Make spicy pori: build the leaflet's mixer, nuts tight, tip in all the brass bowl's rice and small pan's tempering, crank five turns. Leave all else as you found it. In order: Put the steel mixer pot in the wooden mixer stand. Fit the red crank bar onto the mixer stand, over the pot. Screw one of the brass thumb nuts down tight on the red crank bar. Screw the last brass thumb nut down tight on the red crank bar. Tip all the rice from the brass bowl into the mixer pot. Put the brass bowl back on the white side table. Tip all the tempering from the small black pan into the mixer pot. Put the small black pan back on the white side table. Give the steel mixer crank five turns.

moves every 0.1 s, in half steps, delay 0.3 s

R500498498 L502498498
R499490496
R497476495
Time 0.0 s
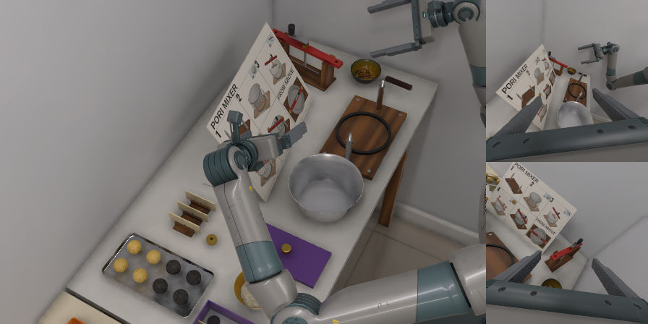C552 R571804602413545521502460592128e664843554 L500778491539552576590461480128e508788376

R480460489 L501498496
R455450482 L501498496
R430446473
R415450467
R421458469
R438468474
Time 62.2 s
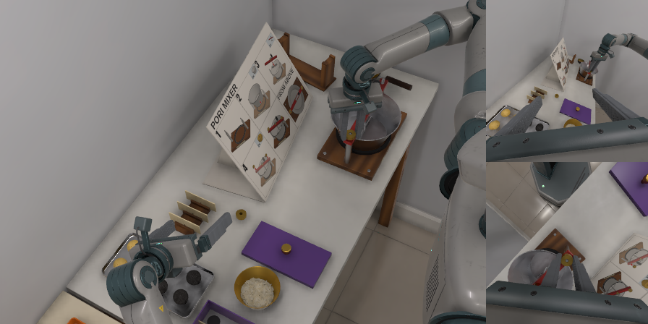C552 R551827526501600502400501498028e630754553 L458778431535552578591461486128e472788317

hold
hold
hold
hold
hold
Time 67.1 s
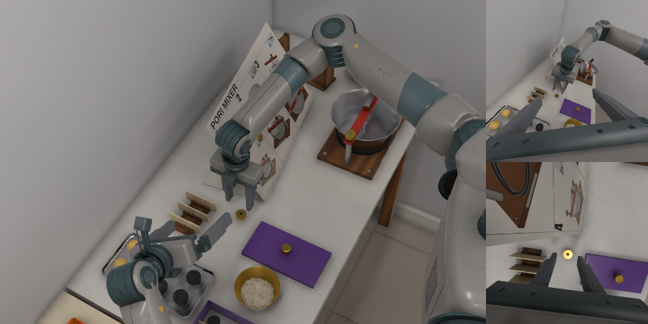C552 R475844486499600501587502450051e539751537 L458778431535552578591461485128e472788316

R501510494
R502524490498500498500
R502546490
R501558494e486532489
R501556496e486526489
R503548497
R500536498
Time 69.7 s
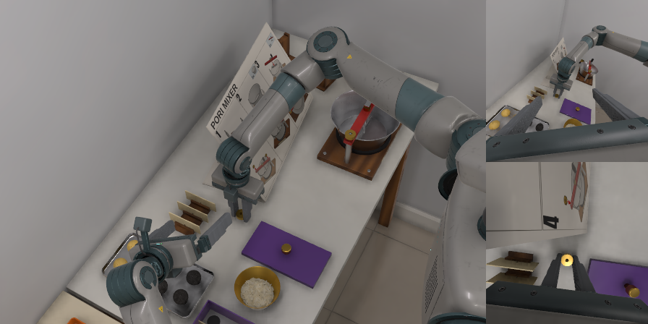C552 R475859485500600500587500450027e536759534 L458778431535552578591461485128e472788316

R504456501
R511422506
R523396515
R537380526e548436533
R551376538
R562380546
R569388552
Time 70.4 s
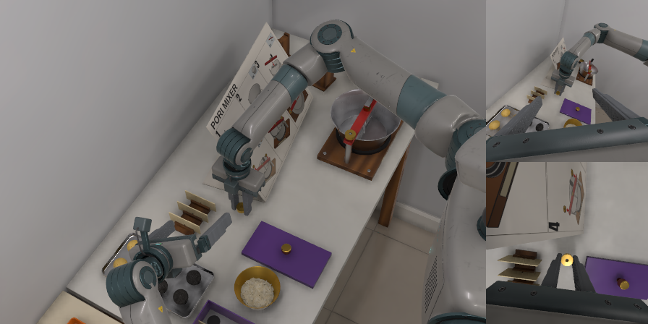C552 R476849486500600500587500450027e539754537 L458778431535552578591461485128e472788316

R576394557
R581400563
R588408568e606472539
R593418571e613478537
R598428577e621490535
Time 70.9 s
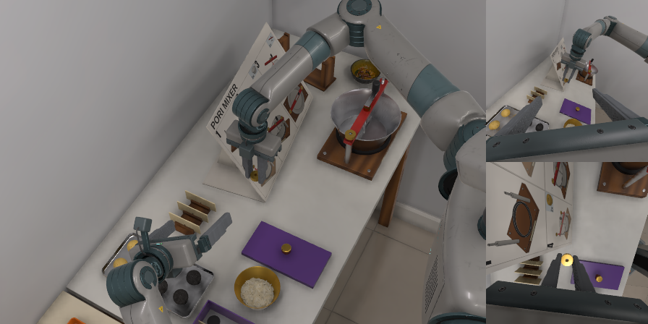C552 R488825495499600500587501450027e555742546 L458778431535552578591461485128e472788316

R601440579e625500529
R605452582e626512523
R607462585e629518518
R608472587
R610480587
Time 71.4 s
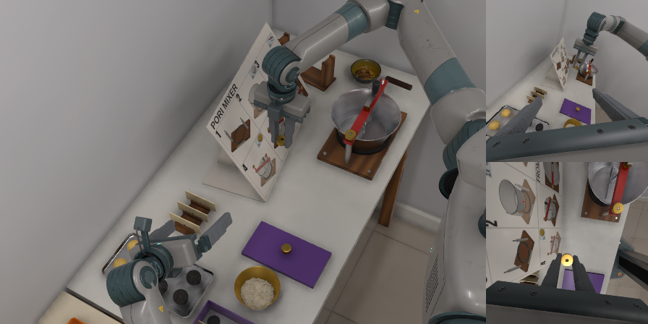C552 R506809511499600500587501450027e580739554 L458778431535552578591461485128e472787316

R610488587
R612492588
R610494587
R610496587
R610496587
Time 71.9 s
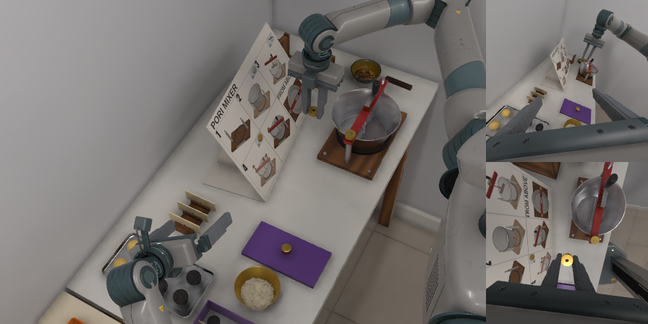C552 R527804529500600500587500450027e608745557 L458778431535552578591461485128e472787316

R612498588
R612498588e593550467
R612502588e590544464
R610508587e588524462
R608518585e589496460
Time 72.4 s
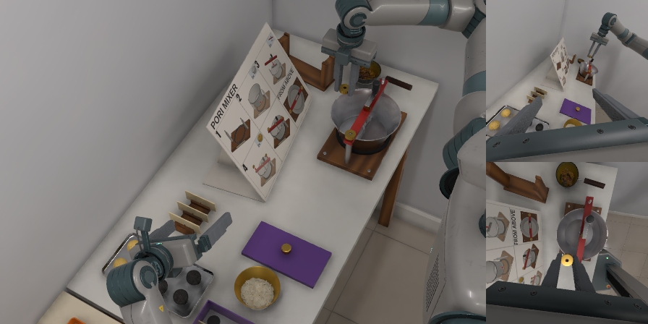C552 R549804547500600500587500450027e632755552 L458778431535552578591461485128e472787316

R601536579e582480461
R591550571
R565556551
R539554529
R516536512
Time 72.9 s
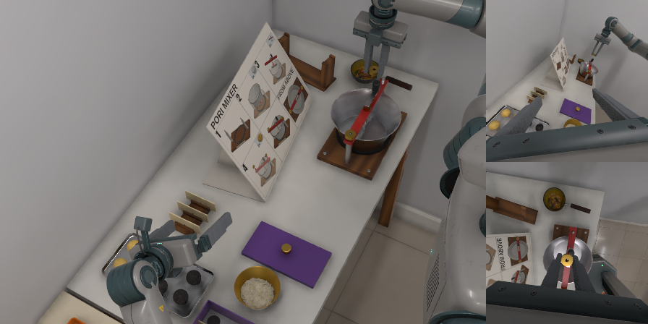C552 R571807565500600499587500450027e651759544 L458778431535552578591461485128e472788316

hold
R500504498
hold
hold
hold
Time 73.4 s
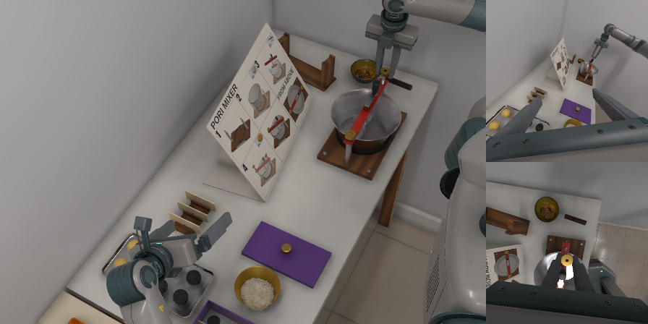C552 R579816572500600500587500450027e658758541 L458778431535552578591461485128e472787316

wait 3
R503508507
R505518513
R506526518
R504528517
R504526511
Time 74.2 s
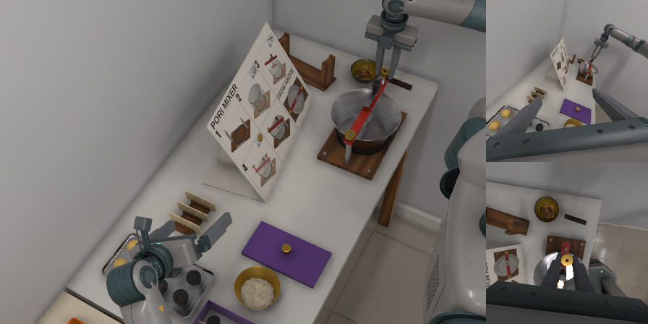C552 R579817573500600500587500450027e658758541 L458778431535552578591461485128e472787316

R503522505e500506500
R502516500
R502514498
hold
hold
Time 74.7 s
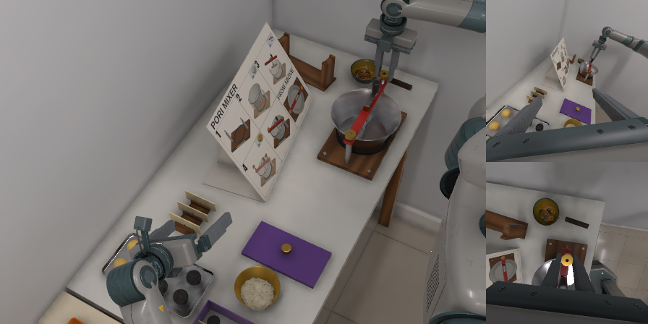C552 R580823576500600500587500450027e657758541 L458778431535552578591461485128e472788316

hold
hold
R500498498
R501488496
R498476491
R495466487
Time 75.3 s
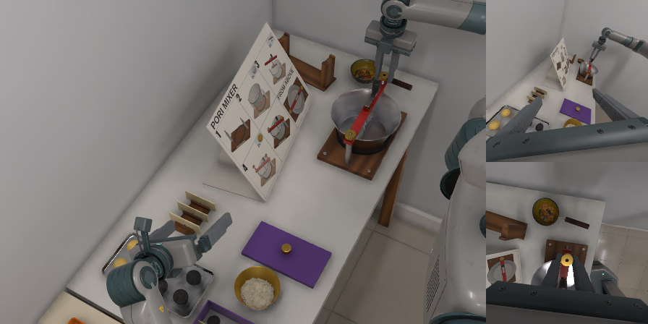C552 R580824576500600500587500450027e657758541 L458778431535552578591461485128e472788317

R494464482
R494468482
R496478489
hold
hold
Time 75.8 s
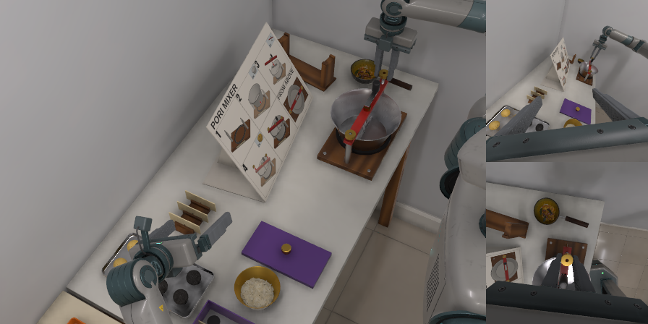C552 R579820575500600500586500450027e657758541 L458778431535552578591461485128e472787316

hold
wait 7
R503506503
R506516510
R508522512
R508524510e502508498
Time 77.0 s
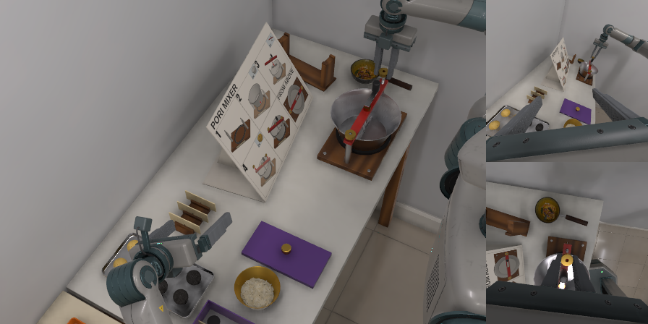C552 R578818574500600500587500450027e657757541 L458778431535552578591461485128e472788316

R505520505
R504518501
R502514498
R503512497
R500508498
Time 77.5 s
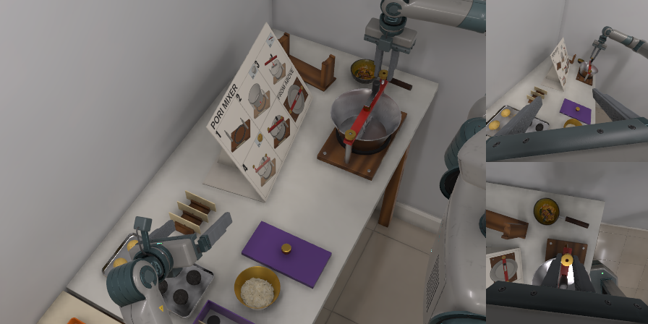C552 R579822576500600500587500450027e657758541 L458778431535552578591461485128e472788316

hold
hold
hold
R502502498
R502506498
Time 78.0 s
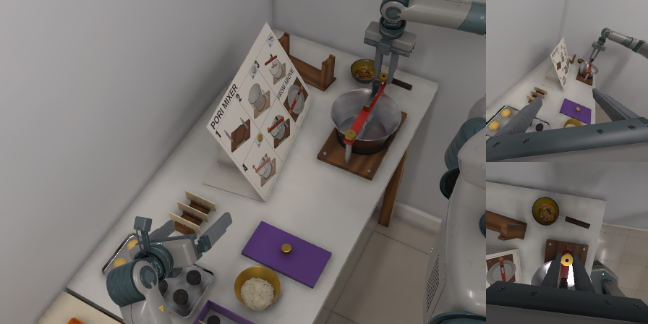C552 R579825576500600500587500450027e657758541 L458778431535552578591461485128e472788316

R502508498
R500508498500508500500
R500506498500546502500
R500502498502590502500e502506498
R500498498502626502500
R500498498502642502500e502508498
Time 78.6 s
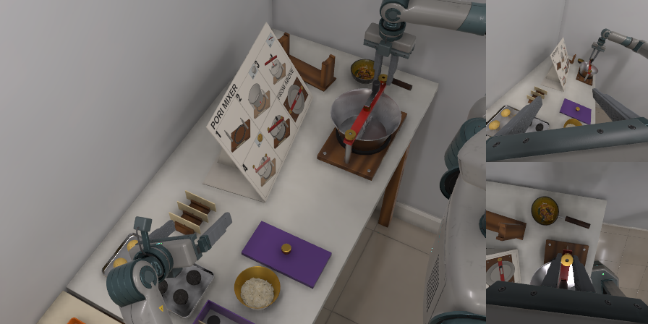C552 R579826576500600500586500449027e657758541 L458778431535552578591461485128e472788316

R500498498502646502500
R500498498503648503500e498508500
R500498498503648503500
R500498498503650503500e498510500
R500498498502650502500
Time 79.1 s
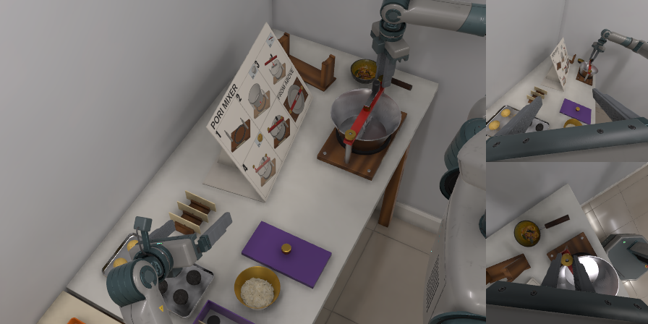C552 R579827576500600500525500403027e658759541 L458778431535552578591461485128e472788317

R500498498502650502500e498508502
R500498498502648502500
R500498498501648504500e500508500
R500498498501650504500
R500498498501650504500e493508503
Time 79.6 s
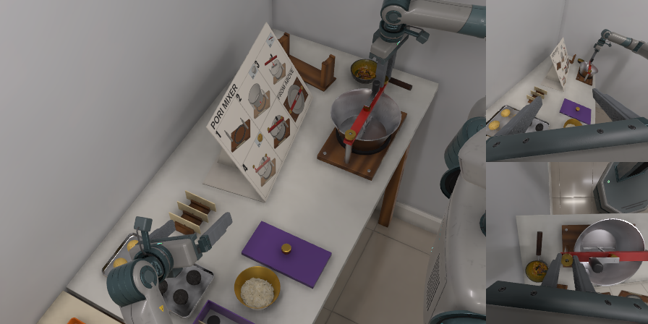C552 R579827576500600502429501430027e658760541 L458778431535552578591461485128e472787316

R500498498501650504500
R500498498501648504500e493508503
R500498498503648505500
R500498498503650503500e493510503
R500500498503650503500
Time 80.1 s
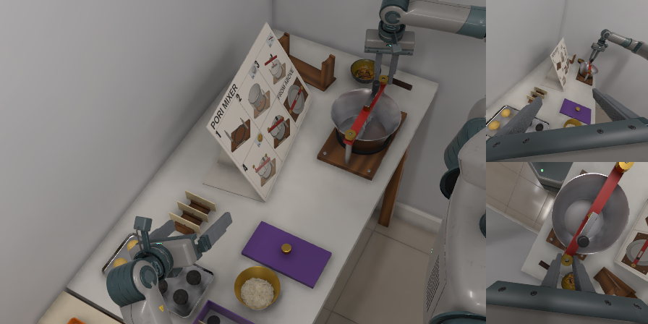C552 R580827576501600502404501526027e657761541 L458778431535552578591461485128e472787317

R500498498503642503500
R500498498503602503500e500504500
R500498498502558502500
hold
hold
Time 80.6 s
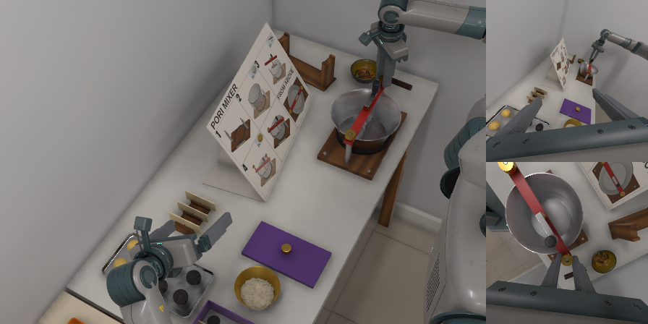C552 R580827576502600501473499596027e656762541 L458778431535552578591461485128e472787316

hold
hold
R500498498502502502515
R500498498502494502500
R500498498502458500500
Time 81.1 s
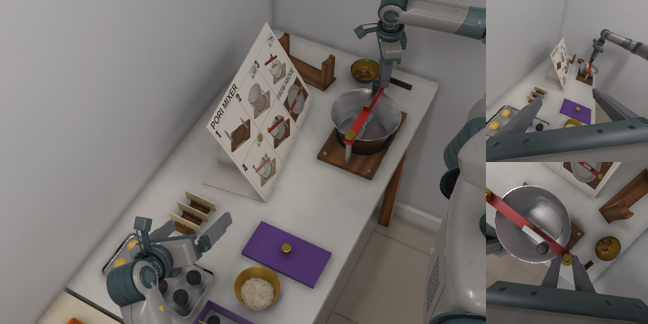C552 R580827576502600501498499600027e656763541 L458778431535552578591461485128e472787316

R500498498500414498500e495498503
R500498498500380498500
R500498498498364498500e498498502
R502496498498358498500
R502496498498356498500e504496499
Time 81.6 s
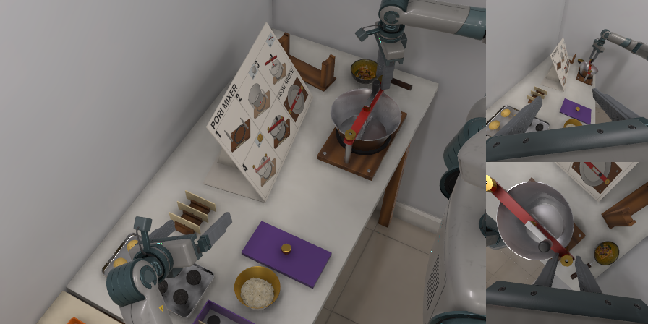C552 R579827576502600502480498598042e657762541 L458778431535552578591461485128e472787316

R501496496500356498500
R501496496500356498500e500500500
R500496498500356498500
R500496498498356498500
R502498498498356498500e495494503
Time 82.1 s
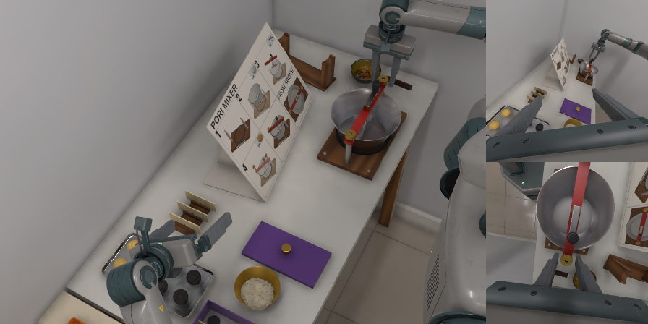C552 R579827576501600503408500538042e657761541 L458778431535552578591461485128e472788316

R500498498498356498500
R500498498500356498500e498498502
R501496496500356498500
R501496496500356498500e498500502
R501496496500358498500
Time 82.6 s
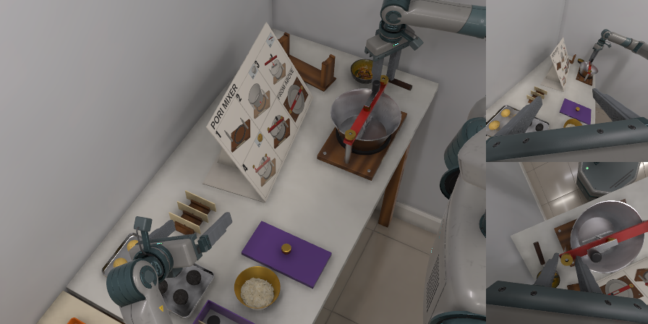C552 R579827576500600502418501442042e658760541 L458778431535552578591461485128e472787316

R503498497498358498500
R502498498498356498500e493494505
R502496498500356498500
R500496498500356498500e493498505
R503496497500356498500
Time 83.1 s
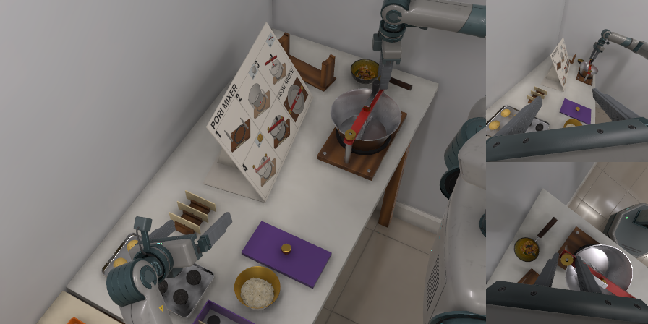C552 R579827576499600501505501400042e658759541 L458778431535552578591461485128e472787316

R503496497500356498500e493498505
R502496498500356498500
R500496498498356498500e493500505
R500496498498356498500
R500498498498356498500
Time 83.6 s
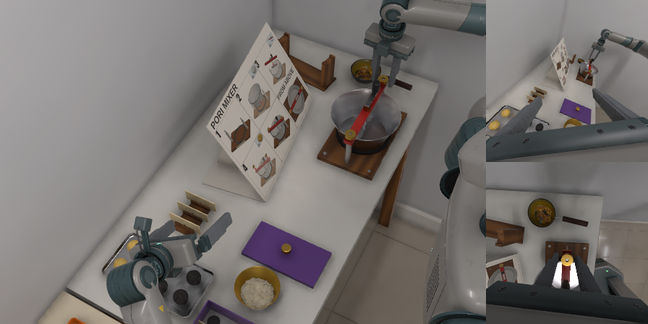C552 R579827576500600500587500451042e657758541 L458778431535552578591461485128e472787316

R502498498500356498500e495494503
R503498497500364500500
R503496497500400500500
R502496498500442500460
R500496498500478500460
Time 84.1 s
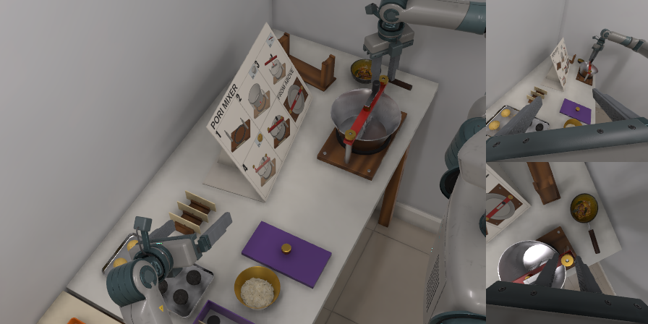C552 R579827576502600500588498547042e657757542 L458778431535552578591461485128e472787316

R500498498500502500469
R500498498500546500500e498506502
R500498498500588500500
R501498496502622502500e500508500
R501498496502636502500
